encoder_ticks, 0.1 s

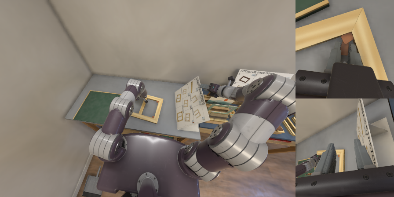R joints 35 14 35 93 -99 -46 -90, 525 -317 347, 69 39 -62, 4 -87 -50, 40. L joints -8 80 8 69 96 -31 -42, 587 226 20, 35 46 -82, 79 -61 -1, 19. Torso joints 881. Base. Camera 14 9 885, 55 9 -83, 15 -99 0
2441,2205,2446,3103,922,1527,1029,40,1954,2964,2138,2834,3144,1700,1574,19,881,0,0,2048

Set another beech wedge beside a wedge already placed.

2441,2205,2446,3103,922,1527,1029,40,1955,2962,2140,2836,3140,1701,1578,0,881,0,0,2048
